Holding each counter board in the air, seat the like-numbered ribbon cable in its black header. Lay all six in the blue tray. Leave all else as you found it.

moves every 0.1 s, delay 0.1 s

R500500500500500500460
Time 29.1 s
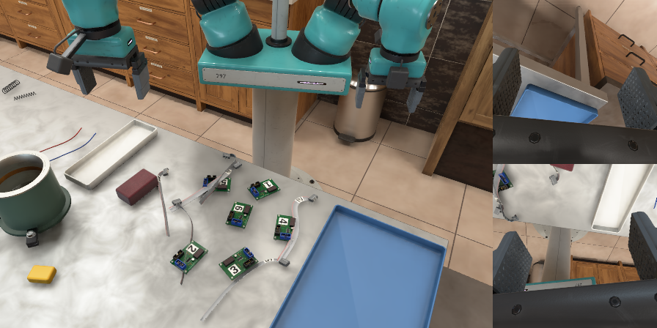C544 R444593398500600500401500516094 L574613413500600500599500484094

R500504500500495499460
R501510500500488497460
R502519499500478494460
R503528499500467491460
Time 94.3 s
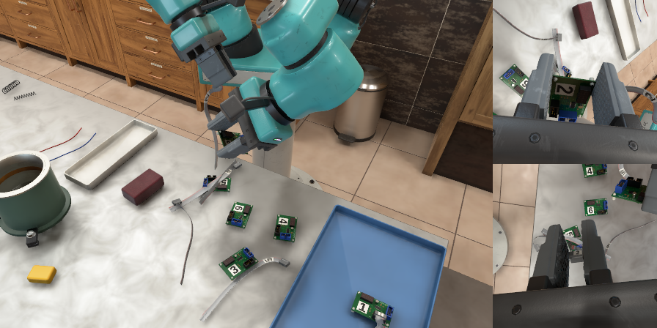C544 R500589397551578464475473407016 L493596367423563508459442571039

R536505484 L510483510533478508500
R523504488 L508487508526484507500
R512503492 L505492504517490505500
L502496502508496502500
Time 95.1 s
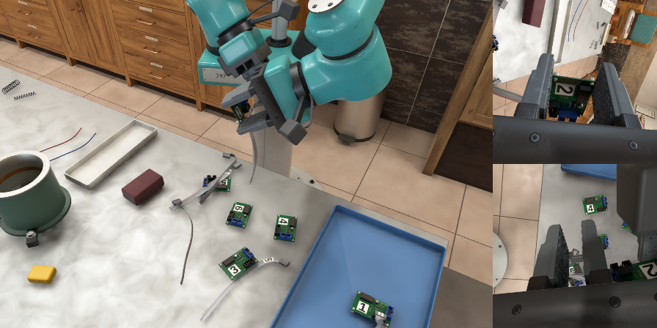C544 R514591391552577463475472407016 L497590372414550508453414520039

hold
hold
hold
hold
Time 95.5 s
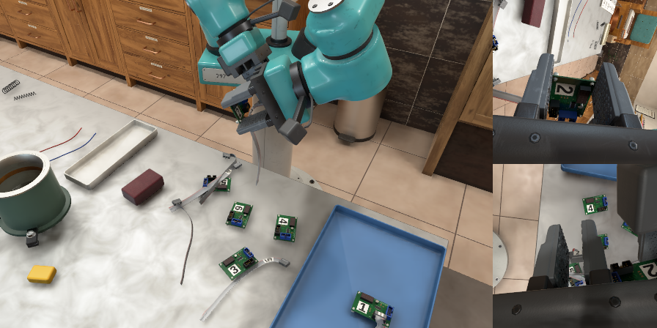C544 R514591391552577463475472407016 L497589372413550508453414520039

hold
hold
hold
hold
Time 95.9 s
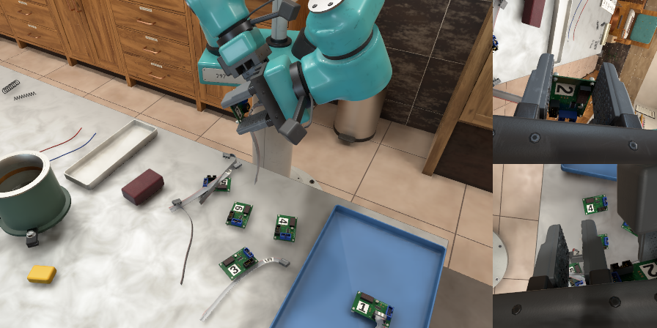C544 R514591391552577463475472407016 L497589372413550508453414521039

hold
hold
hold
R499500497498500499500
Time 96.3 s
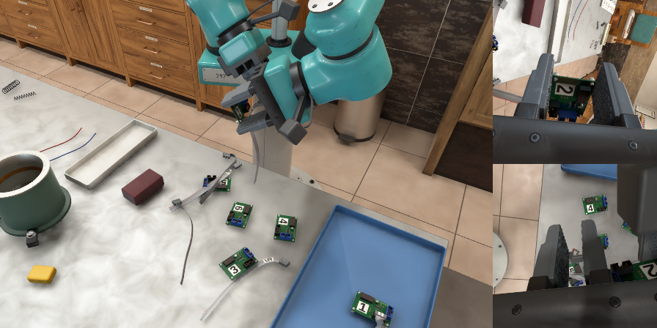C544 R514591391552577463475472407016 L497589372413550508453414521039

R498500493496501498500
R497499487495502497500
R496498484494502497500
R494496486497501498500
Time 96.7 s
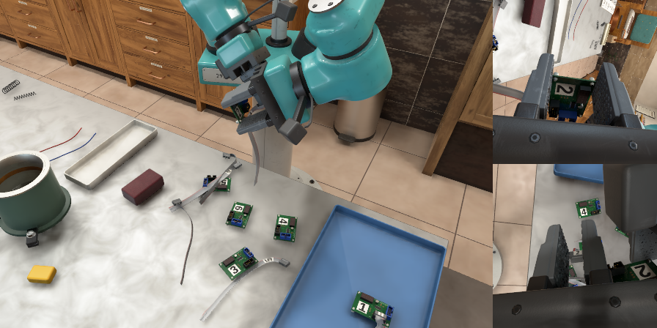C544 R513591387553573457472467410016 L497589372413550508453414521039

R493493489503498499500
R494492492510495501500
R495494496514494503500
R497496499513495504500
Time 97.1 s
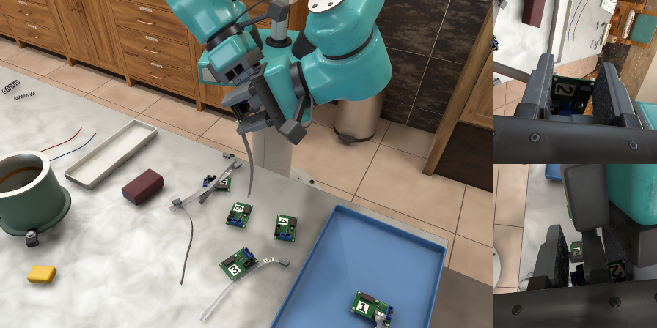C544 R511588382555576466476475406016 L497589372414550508453414521039

R498498499509496503500
R500499499505498501500
R500500500
hold
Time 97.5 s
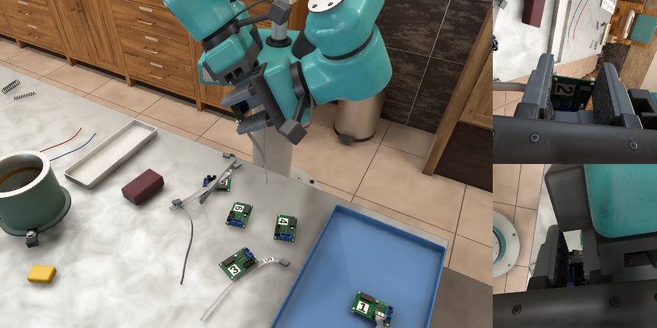C544 R510588382554581478481486403016 L497589372413550508453414520039

hold
hold
hold
hold
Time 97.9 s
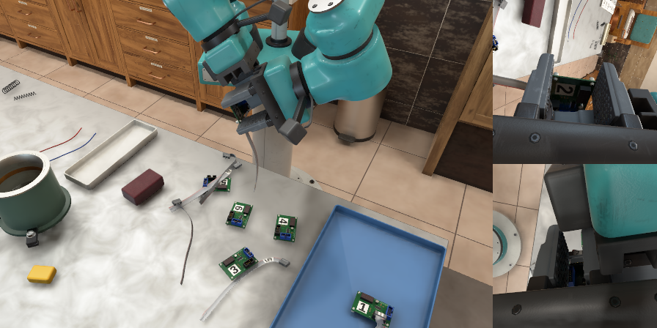C544 R510588382554581478481486403016 L497589372413550508453414520039

hold
hold
hold
hold
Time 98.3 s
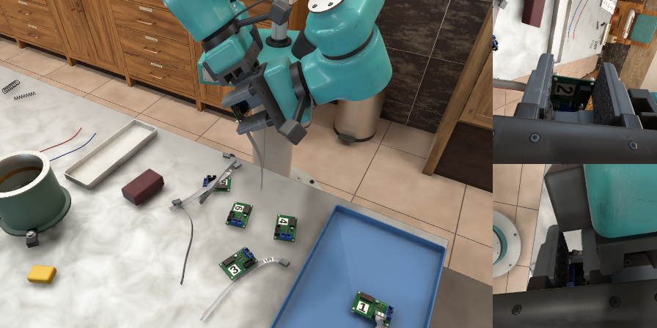C544 R510587382554581478481486403016 L497589372413550508453414520039

hold
hold
hold
hold
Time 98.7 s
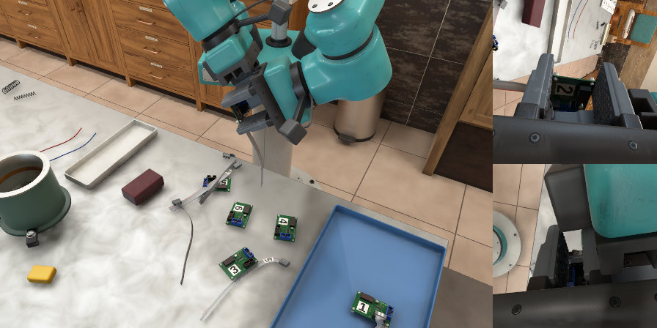C544 R510587382554581478481486403016 L497589372413550508453414520039

hold
hold
hold
hold
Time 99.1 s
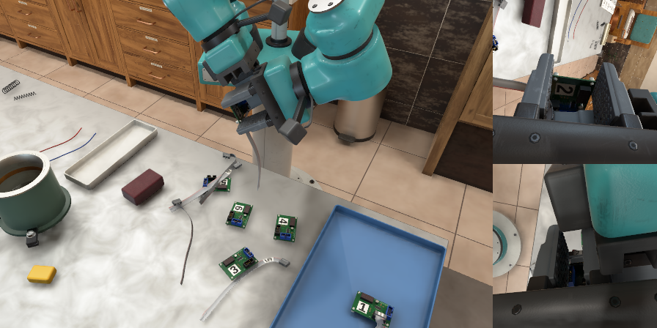C544 R510587382554581478481486403016 L497589372413550508453414520039

hold
hold
hold
hold
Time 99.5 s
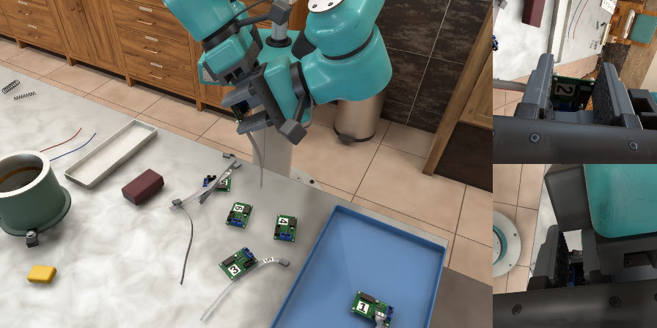C544 R510587382554581478481486403016 L497589372413550508453414520039

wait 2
R500501500
R499502500500499501500
R499502500
R499502500
R498502500
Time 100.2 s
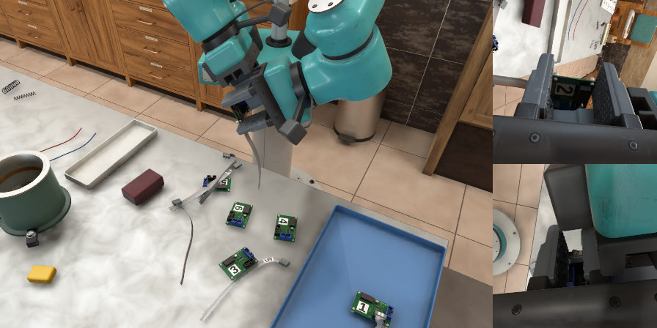C544 R510588382554582478482485403016 L497589372413550508453414521039

R497502500
R497502500500500501500
hold
hold
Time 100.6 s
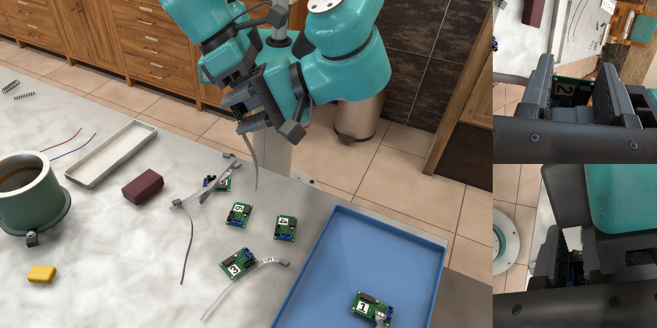C544 R509589382553582478482485403016 L497590372413549507453414520039

hold
R499501500500500500510
R499501500500500500505
R499500500
hold
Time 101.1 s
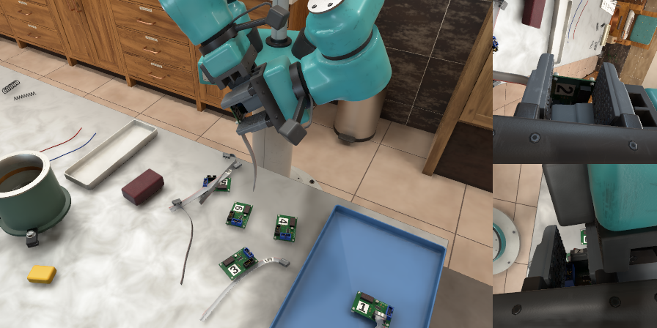C544 R509589382553582478482485403021 L497590371414550508453414520039

hold
R498496501
R496492502
R492484505501502500500
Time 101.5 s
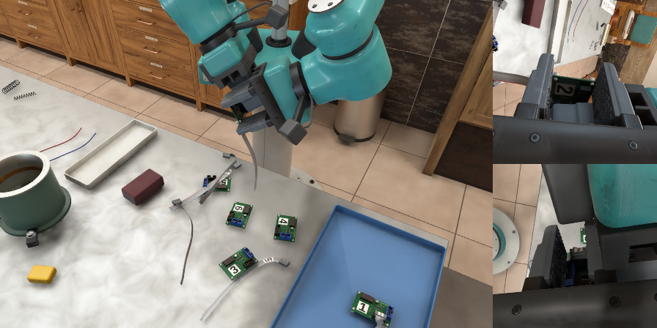C544 R508588383553582478482485403021 L497589372413550508453414520039

R488478508503506499514
R488480510509516497500
R490488510515526495500
R492495507519535493500
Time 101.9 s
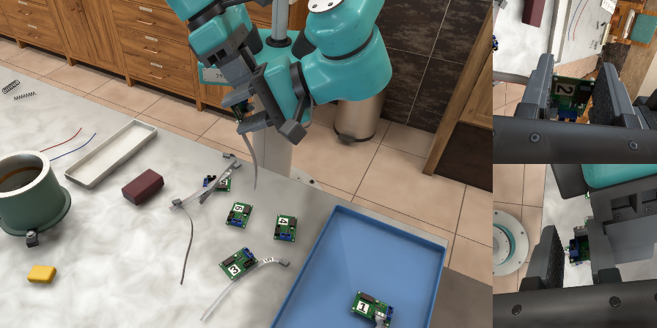C544 R503580386552582477465496406034 L497589372413550508453414520039

R492499505520540492500
R493502504521542491500
R493504503521543490500
R494505500520543489500
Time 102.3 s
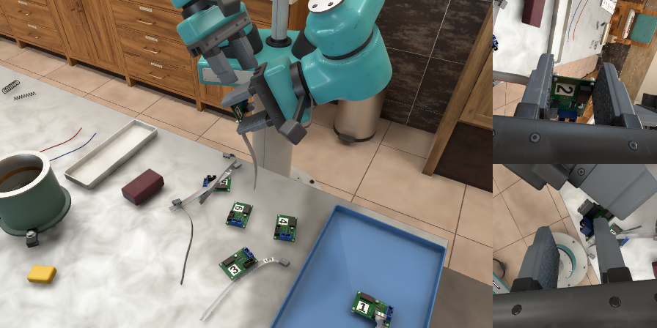C544 R500580388547584472420527447035 L497589372413550508453414521039

R495506498518541489500
R499510495515535491500
R504514492511526493500
R509520490506515496500
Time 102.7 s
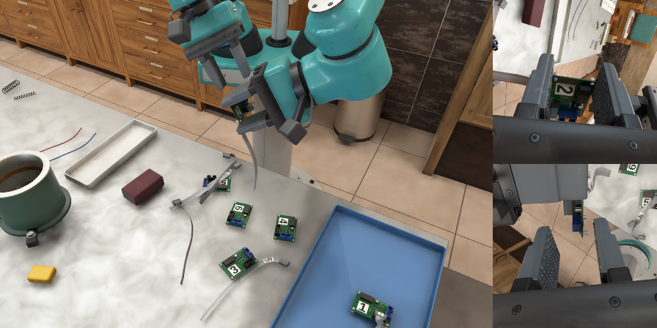C544 R499584387542585468411546506035 L497589372413550508453414521039

R511523489502506498500
R510520491
R507514495500500500472
R504507498
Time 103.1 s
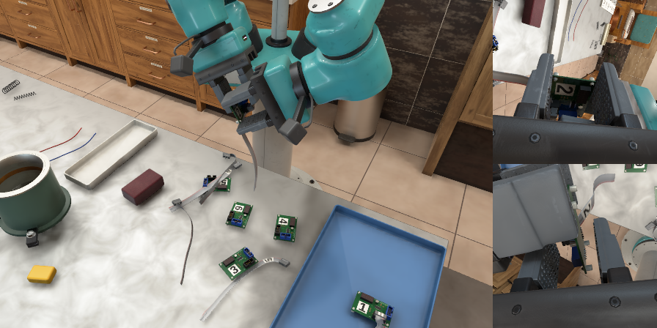C544 R503592383542585468414548515035 L497589372414550508453414521039

hold
hold
hold
hold
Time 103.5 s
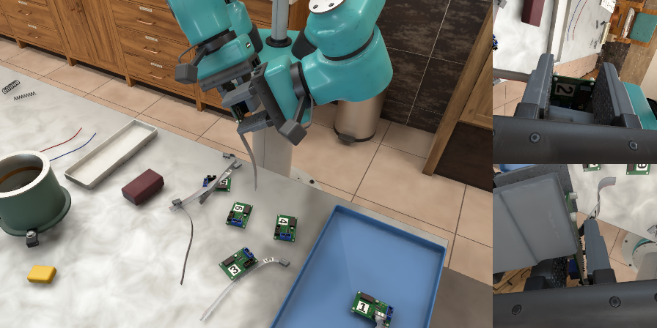C544 R504593382542585467414548515019 L498589372413549509453414520039

hold
hold
hold
hold
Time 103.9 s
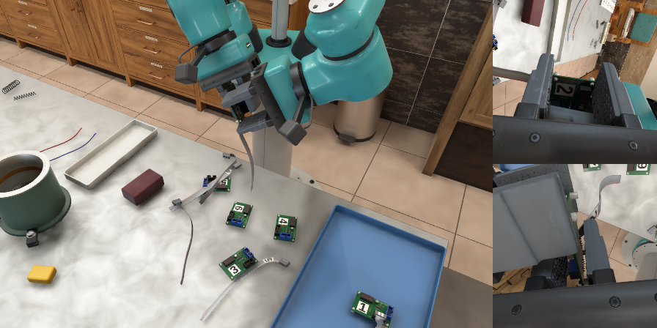C544 R504593382542585467414548515019 L497589372413549509453414520039

hold
hold
hold
hold
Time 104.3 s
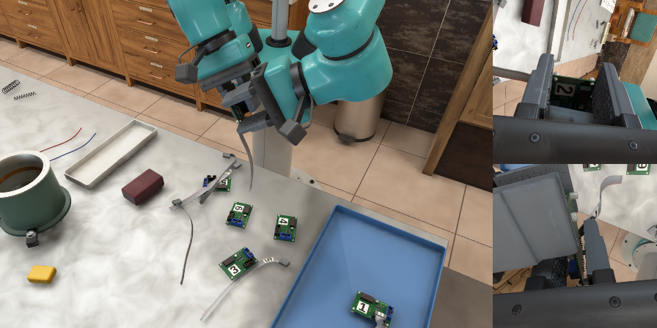C544 R504593382542585467414548515019 L497589372413549509453414520039

hold
hold
hold
hold
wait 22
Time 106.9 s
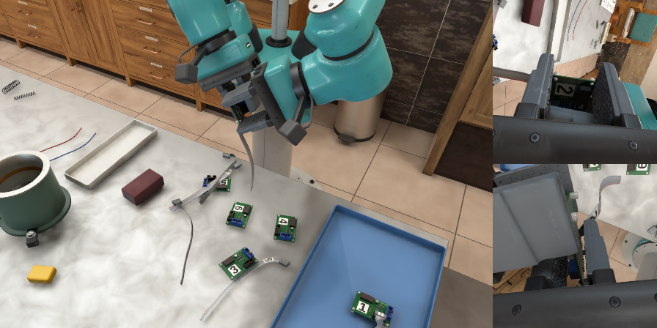C544 R504593382542585467414548515019 L497589372413549509453414520039

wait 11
R499500500501502500500
R499501500502503500500
L500500499499499500500
hold
hold
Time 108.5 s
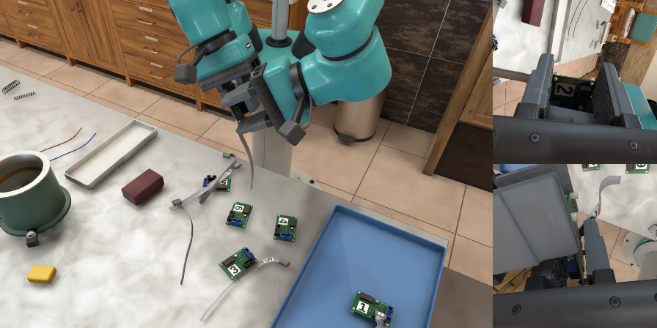C544 R503594382541585468414548517019 L497590372413549508453414521039

R499500501
hold
hold
hold
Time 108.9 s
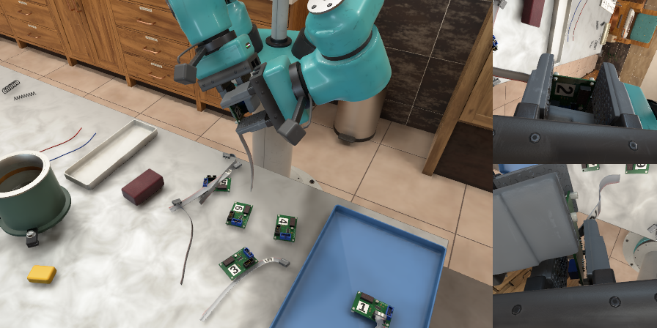C544 R503594382541585468414548517019 L497590372413549508453414520039

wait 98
R499500500501501500515
hold
hold
R500500500
